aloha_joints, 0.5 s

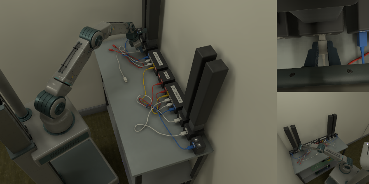R joints -24 62 -3 58 -19 43 53, 770 229 37, 39 -12 -91, -32 -95 -1, 17. Torso joints 545. Base. Camera -1 -788 1168, 37 50 -78, 81 -59 0
[-0.412, 1.075, -0.048, 1.019, -0.330, 0.751, 0.926, 0.15, 0.545, 0.000, 0.000, 0.000]

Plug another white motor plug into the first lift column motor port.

[-0.402, 1.091, -0.044, 0.987, -0.327, 0.764, 0.914, 0.00, 0.545, 0.000, 0.000, 0.000]
